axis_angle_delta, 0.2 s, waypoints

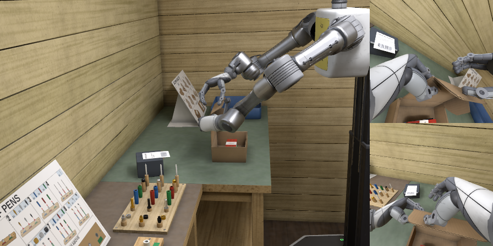R 606 34 263, 16 48 -86, 97 -23 5, 51, tips 13 19 134, 25 86 136, 7 86 135, -11 87 131. L 621 60 184, -11 -96 -25, -98 7 16, 3, tips 15 -31 133, 23 -48 133, 7 -51 133, -10 -55 130. Base. Camera 648 1961 720, 4 -96 -27, -100 -3 -5

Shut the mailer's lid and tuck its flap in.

right position: -0.7 0.2 -1.5; rotation: -0.15 -0.99 0.00 4.2; gripper: 6.0; thumb: -0.2 -0.9 0.0; index: 0.0 0.0 0.0; ring: 0.0 0.0 0.0
left position: 0.2 -0.1 -0.3; rotation: 0.44 -0.07 0.89 0.3; gripper: 0.0; thumb: -0.8 -3.1 -1.1; index: -0.3 1.5 -0.9; middle: -0.1 0.5 -0.3; ring: 0.0 0.1 0.0
base: 0.0 0.0 0.0
